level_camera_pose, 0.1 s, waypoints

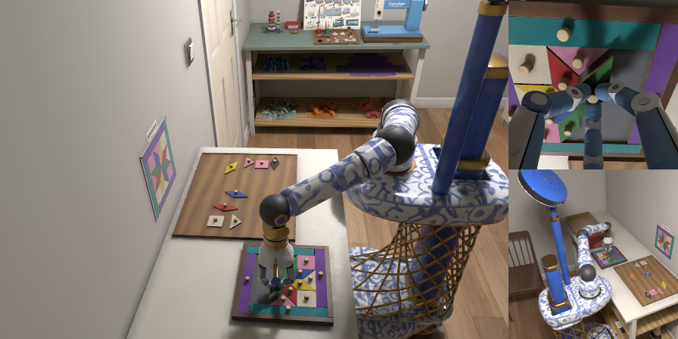R 19 860 681, 0 100 0, -84 0 55, 7, tips 0 -11 146, 9 5 146, -10 6 146. Base. Camera 1717, -3 59 81, 100 5 0
R505715420500600500416500555007t500500500i500500500m500500500 B500500500

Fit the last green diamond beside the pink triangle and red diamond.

R505717420499600501416499554000t500507496i489494494m511494494
